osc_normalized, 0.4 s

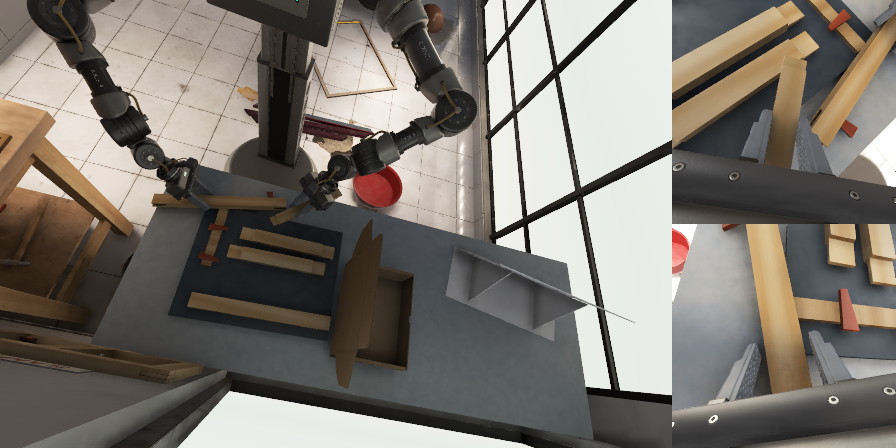R 563 -48 881, 5 65 -76, 90 30 31, 55. L 530 231 936, 44 -44 -78, -71 -71 0, 27. Base. Camera 948 267 1803, -43 10 -90, -23 95 21

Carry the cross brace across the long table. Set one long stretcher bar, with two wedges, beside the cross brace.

[0.002, 0.000, -0.005, 0.000, 0.000, 0.000, 1.00, 0.000, 0.000, 0.000, 0.000, 0.000, 0.000, 1.00, 0.000, 0.000, 0.000]
